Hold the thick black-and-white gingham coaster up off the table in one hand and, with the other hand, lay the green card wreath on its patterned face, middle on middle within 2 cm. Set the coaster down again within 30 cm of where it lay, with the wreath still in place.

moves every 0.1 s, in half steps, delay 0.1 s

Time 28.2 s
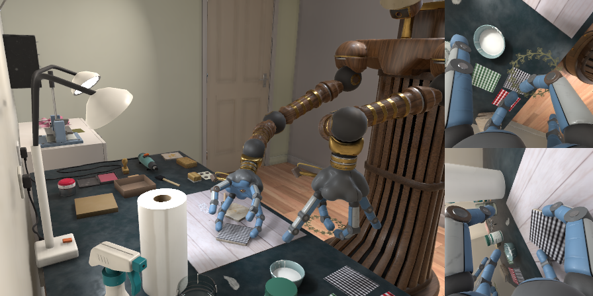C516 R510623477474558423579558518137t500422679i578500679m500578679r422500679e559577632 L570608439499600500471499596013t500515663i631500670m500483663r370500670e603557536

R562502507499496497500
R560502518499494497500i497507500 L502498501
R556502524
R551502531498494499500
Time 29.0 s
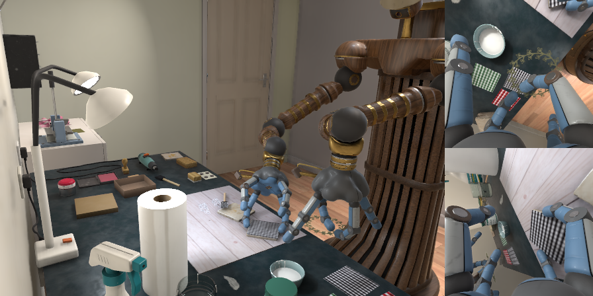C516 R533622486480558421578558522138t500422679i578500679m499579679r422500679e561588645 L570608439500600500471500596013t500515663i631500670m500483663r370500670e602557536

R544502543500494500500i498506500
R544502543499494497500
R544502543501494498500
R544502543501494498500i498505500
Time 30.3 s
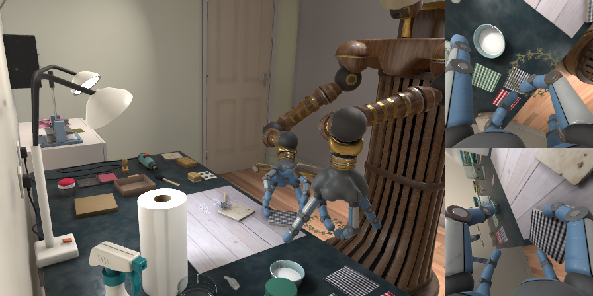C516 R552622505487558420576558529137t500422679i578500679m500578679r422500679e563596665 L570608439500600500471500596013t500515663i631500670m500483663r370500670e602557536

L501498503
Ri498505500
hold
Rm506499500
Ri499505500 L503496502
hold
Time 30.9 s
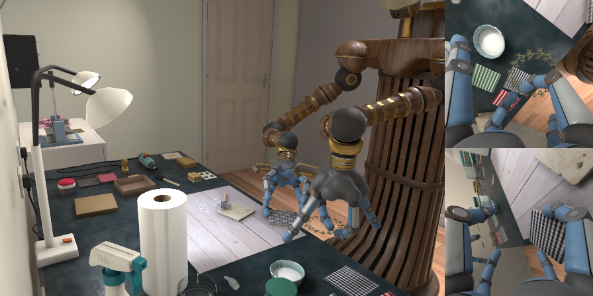C516 R552622505487558420576558529137t500422679i578500679m500579679r422500679e563596665 L570608439500600500471500596013t500515663i631500670m500483663r370500670e602557536

R502502501500502500500
R498502499500504500500
R497502498498504499500
R494502498500506500500m505498500
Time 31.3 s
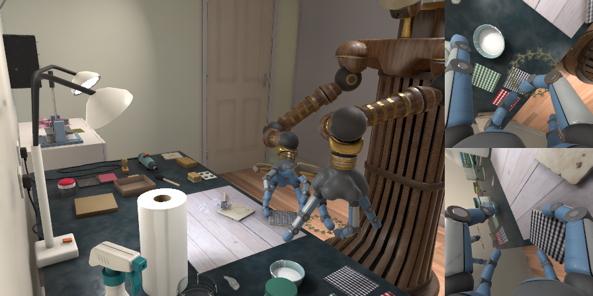C516 R551622504485558420577558528138t500422679i578500679m500579679r422500679e564597664 L570608439500600500471500596013t500515663i631500670m500483663r370500670e602557536

R492502497500506500500i499504499m505497500
R493502496499506502500m505496500
R495502497499504502500i500504499
hold
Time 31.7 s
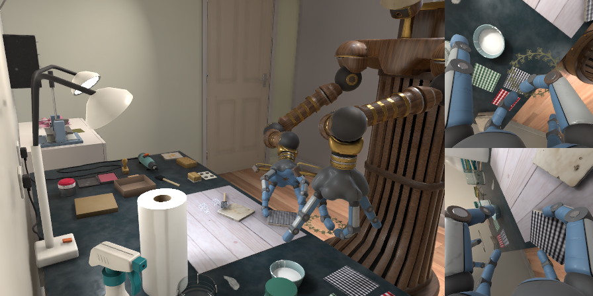C516 R550622504482558421578557525139t500422679i578501678m500580678r422500679e565598663 L570608439500600500471500596013t500515663i631500670m500483663r370500670e602557536

Ri500503500m505496500
Ri500503501m505495501
hold
Rt500494500i506503501m505501501r494500500
Rt500489500i513503500m504508500r489500500
R500502500t500486500i519503500m504514500r486500500
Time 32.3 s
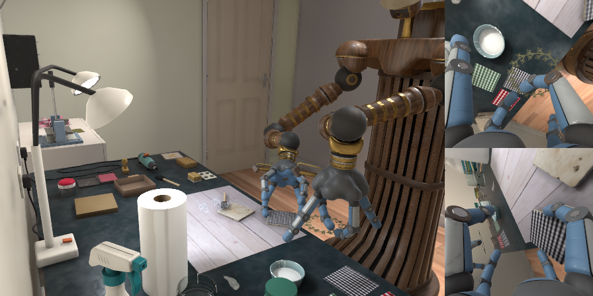C516 R550622504482558421578557524142t500419679i580501679m500580679r419500679e565598663 L570607439500600500471500596013t500515663i631500670m500483663r370500670e602557536

Ri517502499m504515500
Ri518501499m502512500
Ri518501498m497503500
Ri518502497m496498499
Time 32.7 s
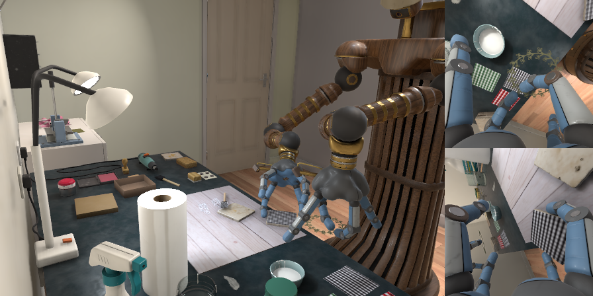C516 R550622504481558421578558524170t500407679i587500680m504596679r408500679e565598662 L570607439500600500471500596013t500515663i631500670m500483663r370500670e602557536

Ri518503496
R499504502i518503496
R499502502i519503495m499500500
R499494502i519504495
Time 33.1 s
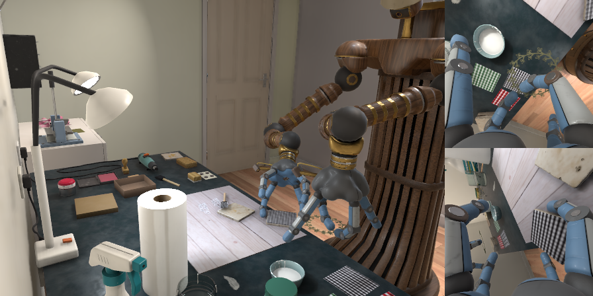C516 R550622503481558421577558524167t500407679i590499680m501593679r407500679e565598662 L570608439500600500471500596013t500515663i631500670m500483663r370500670e602557536

R501484503
R505474503
R508462505i506503498 L502498501
R515454507i492499502
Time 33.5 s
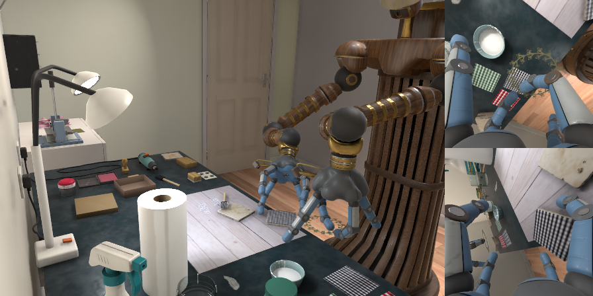C516 R550618504481558421578558524167t500407679i607503676m500593679r407500679e564596662 L570608439500600500471500596013t500515663i631500670m500483663r370500670e602557536

R520454510i487498503
R517460511i487497503
R513470509
R509482504 L501498503
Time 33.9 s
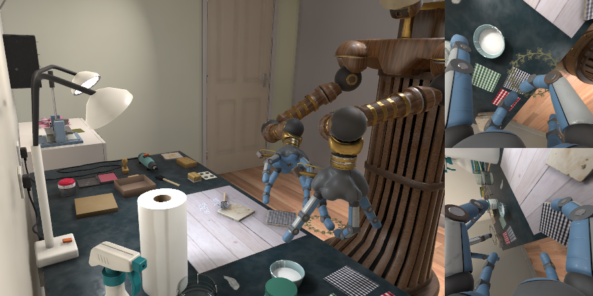C516 R553609506481558421578558524167t500407679i595501678m500593679r407500679e562593663 L570608439500600500471500596013t500515663i631500670m500483663r370500670e602557536

hold
R503498502
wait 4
R499500502
R498500503
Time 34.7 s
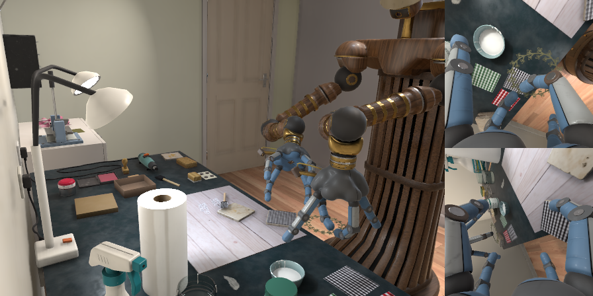C516 R554607506482558420578558524167t500407679i594500679m500593679r407500679e561593663 L570608439500600500471500596013t500515663i631500670m500483663r370500670e602557536

hold
R502498501
hold
Rr499500500
Rt500498501i508500499m500502501r491500499
Rt500492501i520500496m500508501r479500496
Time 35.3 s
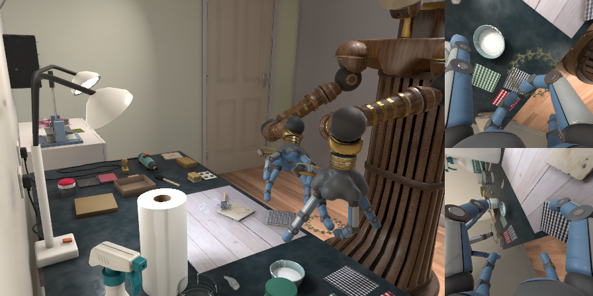C516 R553608506482558420578558524167t500407679i594500679m500593679r407500679e561593663 L570608439500600500471500596013t500515663i631500670m500483663r370500670e602557536

Rt500490501i539500488m500513500r462500488
Rt500490500i539500484m500513499r462500485
Rt500491499i528500485r471500485
Rm500504500r486500491
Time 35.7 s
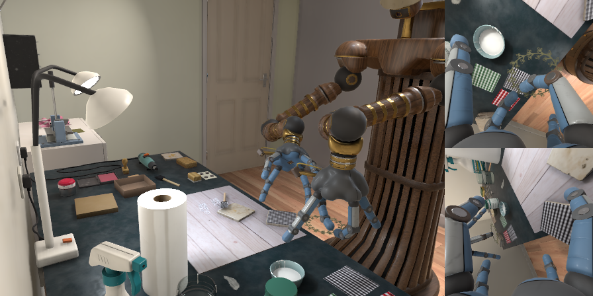C516 R553608506482558420578558524187t500398680i622500673m500604679r379500673e561593663 L570608439500600500471500596013t500515663i631500670m500483663r370500670e602557536

Ri508500494r491500493
Ri506500496r494500495
R503500502t500503500m500496500
R507504507498502503500t500508500m500491500
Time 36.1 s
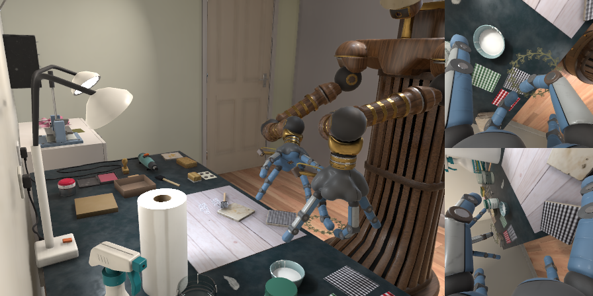C516 R553608506482558420578558524196t500390679i645500658m500610679r355500659e561593663 L570608439500600500471500596013t500515663i631500670m500483663r370500670e602557536

R513508516496504509500t500512500m500488500 Lm501505497
R521514526495506516500t500511500m500489500
R527518532492510519500t500508500m500489500
R536524536490512522500t500506500m500489500
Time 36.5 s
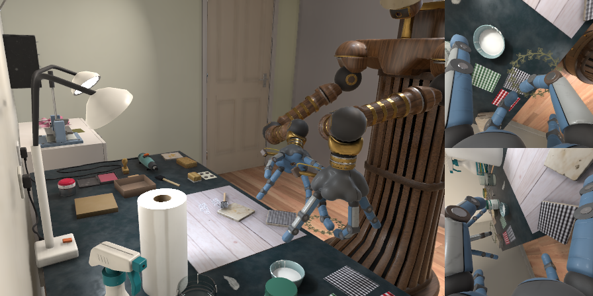C516 R556610509476554420575563520176t500402679i646500658m500598679r354500657e565598666 L570608439500600500471500596013t500515663i631500670m500483663r370500670e602557536

R540528541491514525500t500505500m500489500
R540530538493514529500t500506500m500489500
R539530532495516530500t500507500m500489500e585570517
R539530525496516528500t500508500m500489500e586564508
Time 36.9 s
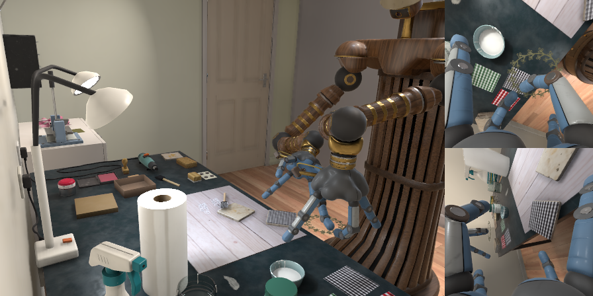C516 R563615518459543420562578509155t500410679i646500658m500585679r354500657e580614674 L570608439500600500471500596013t500515663i631500670m500483663r370500670e602557536

R537528520498516529500t500508500m500489500
R535530520499518531500t500508500m500488500
R535532520499518531500t500508500m500488500
R531530515500518529500t500508500m500488500 L502498501
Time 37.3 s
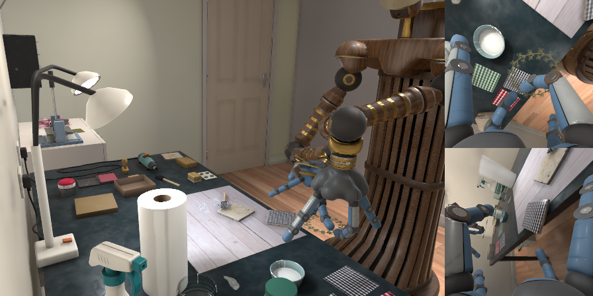C516 R570621523441530425544590501132t500420679i646500658m500571679r354500657e598626676 L570608439500600500471500596013t500515663i631500670m500483663r370500670e602557536

R522530510501518527500t500508500m500488500
R511530505502516525500t500509500m500488500
R504530501504516524500t500511500m500487500
R498530496504516524500t500512500m500487500e543518471
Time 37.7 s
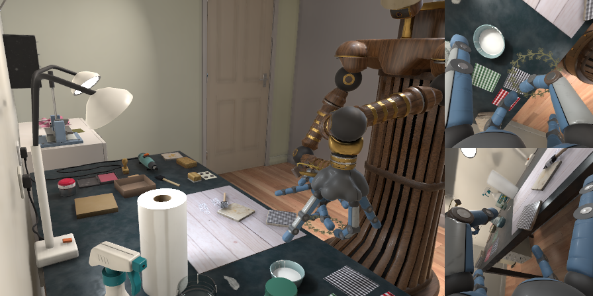C516 R575628525427516433524597497108t500430679i646500658m500557679r354500657e608631674 L570608439500600500471500596013t500515663i631500670m500483663r370500670e602557536

R494530494505516522500t500512500m500487500e542518468
R492526495504516519500t500512500m500487500
R493522496504512517500t500513500m500487500
R495518497504508512500t500513500m500494500
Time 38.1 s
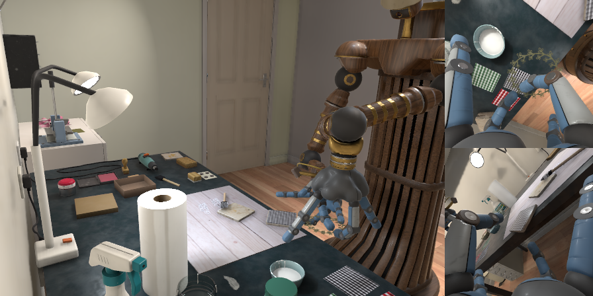C516 R573633524419506442509600499082t500443679i646500658m500544679r354500657e616635667 L570608439500600500471500596013t500515663i631500670m500483663r370500670e602557536

R497512501502506508500t500513500m500494500
R499504502t500513500
Rt500503499m500494498r501500500
Rt500511495i497500502m500481491r505500504
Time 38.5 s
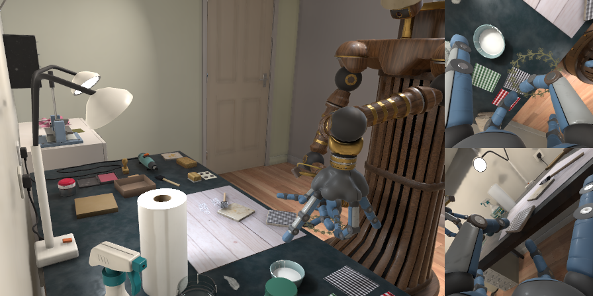C516 R572637524415500447500600500056t500459679i646500658m500534679r354500657e618635664 L570608439500600500471500596013t500515663i631500670m500483663r370500670e602557536

Rt500504500i500500499m500499500r499500500
Rt500508498i499500500m500492497r501500501
Rt500512495i494500505m500486493r505500504
Rt500499501i502500499m500506502r499500499
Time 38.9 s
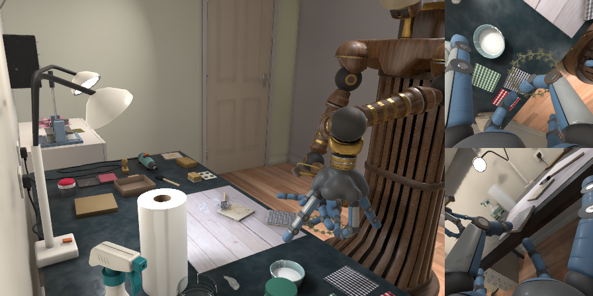C516 R572637524415500447500600500037t500469677i644500659m500524676r356500659e618635664 L570608439500600500471500596013t500515663i631500670m500483663r370500670e602557536

R498498503r497500498
hold
hold
hold
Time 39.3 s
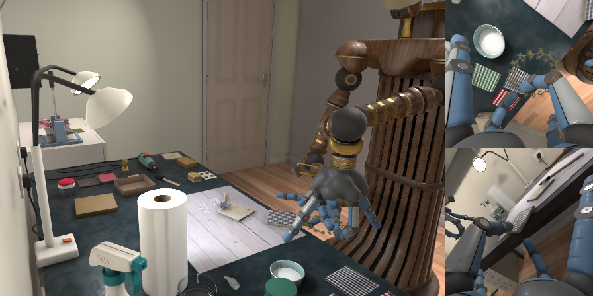C516 R572637524415500447500600500041t500469678i646500658m500529678r354500657e618635664 L570608439500600500471500596013t500515663i631500670m500483663r370500670e602557536

R498498499 L495496516
R495500497 L488496533
R492502495 L479494551e489494538
R490500493 L470492564500502500500e484476554
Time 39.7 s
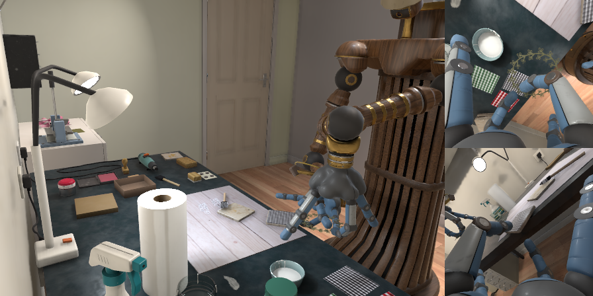C516 R571637523415500447500600500044t500468679i646500657m500531678r354500657e618635664 L569607442500600500471500596013t500515663i631500670m500483663r370500670e602558539

R488498492 L465492575500510500500e485480560
R488500492 L465496580500520500500
R490500493500502500500 L467498572498526499500
R492498495 L472500561501530498500e496494543
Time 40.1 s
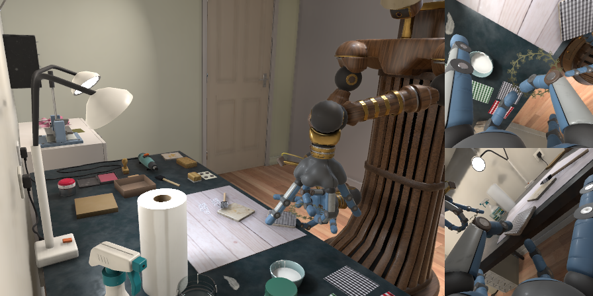C516 R568637521415500448500600500044t500468679i646500657m500531678r354500657e618635662 L561607458499600500479500598013t500515663i631500670m500483663r370500670e599555553

R493498496 L475502557501530498500e493478543
R492498497 L475500557500530500500e495486540
R492498497 L476498558500532500500e500502536
R493500496 L476500556500532500500e503508533
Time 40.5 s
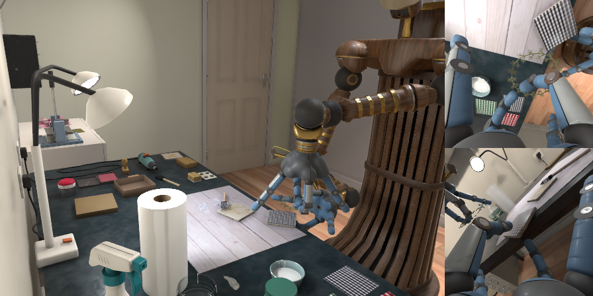C516 R566637520414500448500600500044t500468679i646500657m500531678r354500657e617634660 L555607471500600500502500600013t500515663i631500670m500483663r370500670e598553564

R493500496 L475500557500530500500m499505496
R494498498 L476500556500528500500
L480500549503526499500
L483500541503522499500
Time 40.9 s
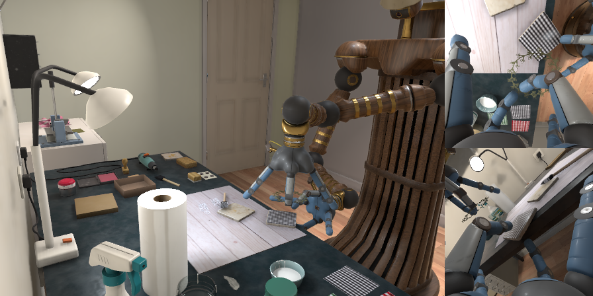C516 R564637519414500448500600500044t500468679i646500657m500531678r354500657e616634659 L549607483500600500526500597013t500515663i631500670m500483663r370500670e599556573

L488500530500516500500
L491500521500512500500
L498500511
hold
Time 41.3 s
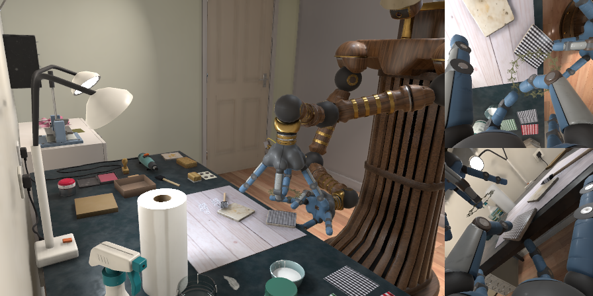C516 R564637519414500448500600500044t500468679i646500657m500531678r354500657e616634659 L546608490500600500539500592013t500516663i631500670m500483662r370500670e600557577

L503498499
hold
hold
L502498501
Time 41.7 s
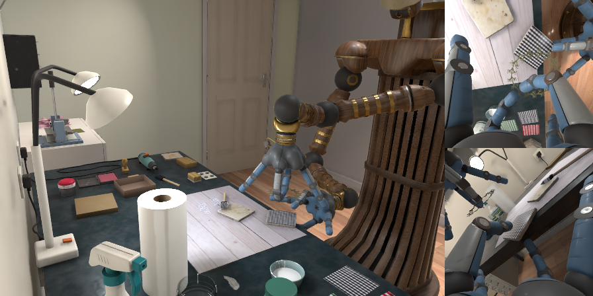C516 R564637519414500448500600500044t500468679i646500657m500531678r354500657e616634659 L546608491500600500539499592013t500516663i631500670m500483662r370500670e600557577

R503498499
hold
R503500499
hold
hold
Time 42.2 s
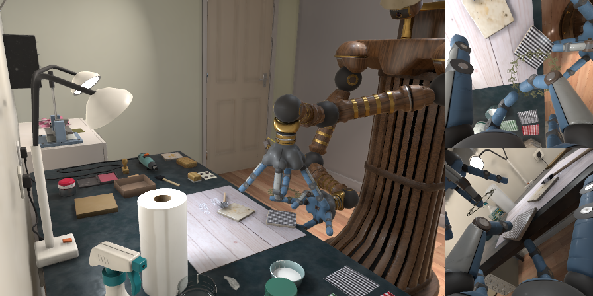C516 R564637519414500448500600500044t500468679i646500657m500531678r354500657e616634659 L545608491500600501539499592013t500516663i631500670m500483662r370500670e600557577

hold
R502498501t500504500m500496500
hold
Rt500504500m500496500 Lt500496497m500504497
Rt500504500m500496500
Rt500504500m500496500
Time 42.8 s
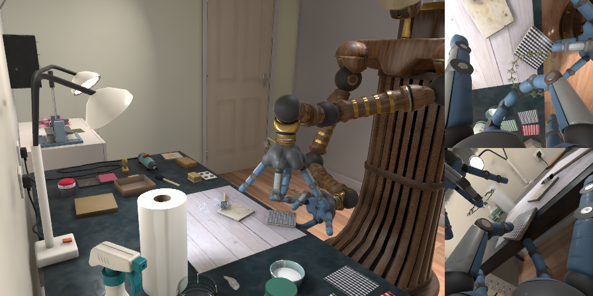C516 R564637519414500448500600500036t500472679i646500657m500528678r354500657e616634659 L545608491500600501539499592013t500515663i631500670m500483663r370500670e600557577

Rt500504500m500496500
Rt500504500m500495500
Rt500504500m500496500
Rt500504500m500495500
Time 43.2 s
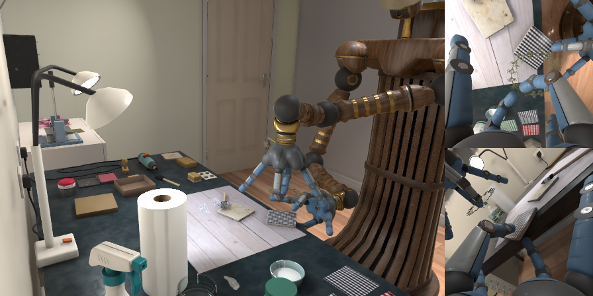C516 R564637519414500448500600500027t500477679i646500657m500523679r354500657e616634659 L545608491500600501539499592013t500515663i631500670m500483663r370500670e600557577

Rt500504500m500495500
Rt500504500m500495500
Rt500504500m500495500
Rt500505500m500495500
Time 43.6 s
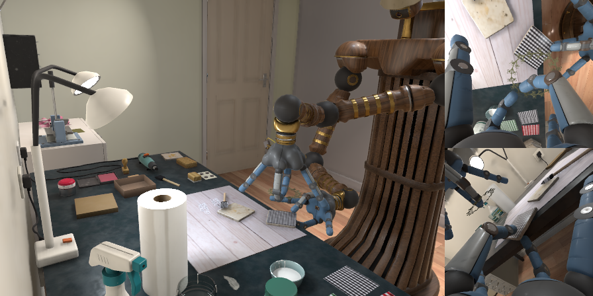C516 R564637519414500448500600500017t500482679i646500657m500518679r354500657e616634659 L545608491500600501539499592013t500515663i631500670m500483663r370500670e600557577

Rt500505500m500495500
Rt500505500m500494500
Rt500501500m500494500
Rt500510494i498500502m500484490r502500502
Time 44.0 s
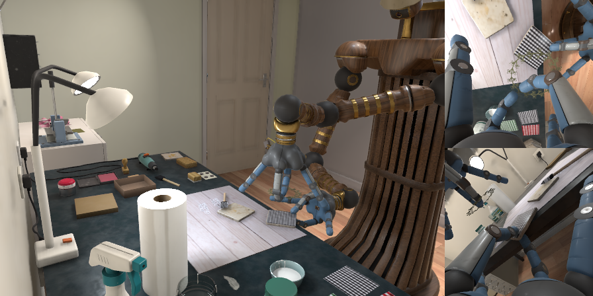C516 R564637519414500448500600500007t500486679i646500657m500513680r354500657e616634659 L545608491500600501539499592013t500515663i631500670m500483663r370500670e600557577

Rt500521485i495500505m500469476r505500505
Rt500530477i491500508m500459463r509500508
Rt500528479i491500507m500460465r509500507
Rt500528480i492500506r508500506
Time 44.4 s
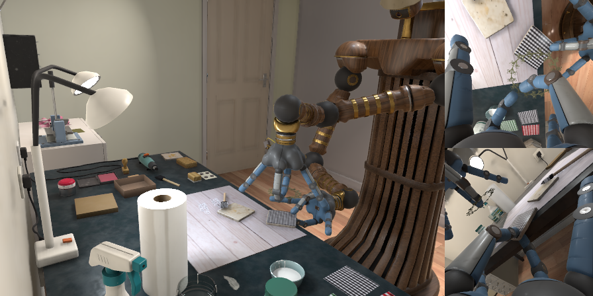C516 R564637519414500448500600500003t500488678i642500661m500511678r358500661e616634659 L545608491500600501539499592013t500515663i631500670m500483663r370500670e600557577

Ri492500506m500460466r508500506
Ri492500505r508500505
Ri492500505r508500505
hold
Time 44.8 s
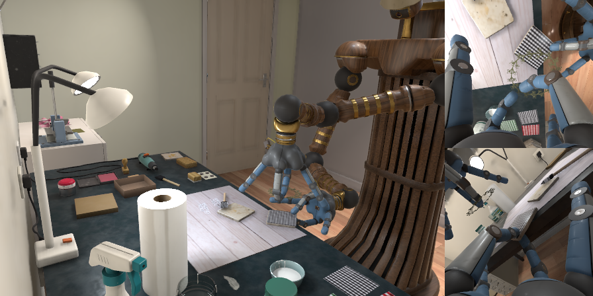C516 R564637519414500448500600500003t500489678i632500669m500511678r368500669e616634659 L545608491500600501539499592013t500515663i631500670m500483663r370500670e600557577

Ri493500504r507500504
R502494501
R502486501i494500503r506500503
R502478501497500505500
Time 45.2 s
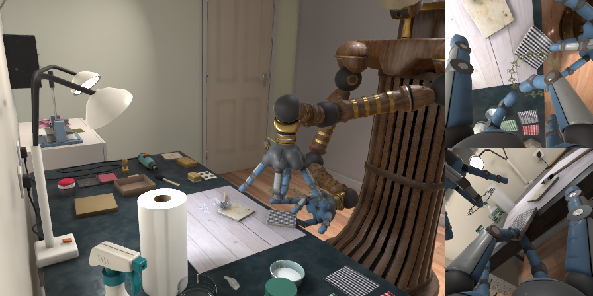C516 R564637519414500448500600500003t500489678i623500674m500511678r377500674e616634659 L545608491500600501539499592013t500515663i631500670m500483663r370500670e600557577

R502470501493500510500i497500501r503500501
R502464501492498512500i497500501r503500501
R502460501493498514500t500529479i496500501r504500501
R499462502493498514500
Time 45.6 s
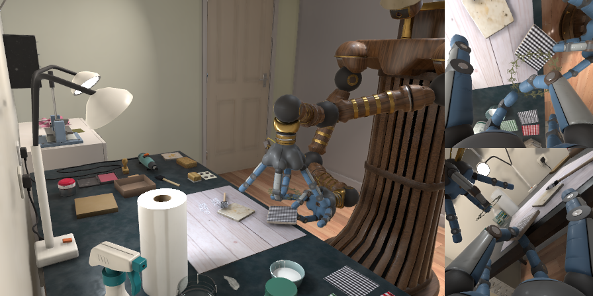C516 R564631519415494448495600497003t500488678i619500676m500510678r381500676e614634659 L545608491500600501539499592013t500515663i631500670m500483663r370500670e600557577

R496464502491492513500i498500501m500461468r502500501
R495468504491486511500
R494478506496480507500
R493488507499476502500
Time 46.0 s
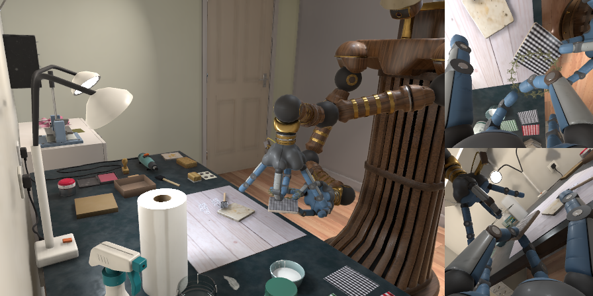C516 R564623519419484444487599491003t500488678i616500677m500510678r384500677e610632662 L545608490500600501539499592013t500515663i631500670m500483663r370500670e600557577

R491490506499476502500
R492490505499476502500
R492490505500476500500
R491490506500476500500
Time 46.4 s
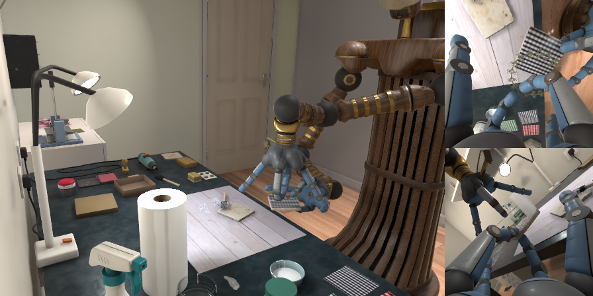C516 R562621519431483430488599488003t500488678i615500677m500510678r385500677e599627672 L545608491500600501539499592013t500515663i631500670m500483663r370500670e600557577

R491490506499474502500
R492488505499474502500
R494488506499476502500
R494490506499476502500
